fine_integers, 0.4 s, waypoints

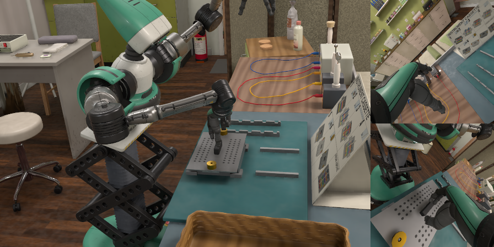R 461 -179 104, 1 0 -100, -48 88 0, 39, tips 15 20 124, 24 74 125, 6 74 125, -10 40 66, -22 39 60. L 480 280 410, 0 0 -100, -100 0 0, 96, tips 15 12 123, 21 -106 124, 4 -106 125, -13 -107 122, -28 -104 102. Base. Camera 893 -1366 765, -37 82 -43, 92 38 -8
46051,-17879,10395,-7758,30310,-22,3946,1453,1969,12394,2361,7394,12542,636,7436,12536,-1010,4011,6576,-2167,3929,5974,48041,28031,40976,22227,-22197,-4,9600,1509,1203,12307,2107,-10567,12423,401,-10620,12530,-1250,-10691,12154,-2810,-10439,10221,0,0,0

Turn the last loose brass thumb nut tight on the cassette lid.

44502,-7876,10360,-14870,27572,65,3946,1466,1941,12396,2358,7403,12540,633,7445,12532,-1012,4010,6585,-2141,3940,5974,48052,28045,40949,22224,-22194,3,9600,1509,1203,12307,2107,-10567,12423,401,-10620,12530,-1250,-10691,12154,-2809,-10439,10221,-16,-5,-1
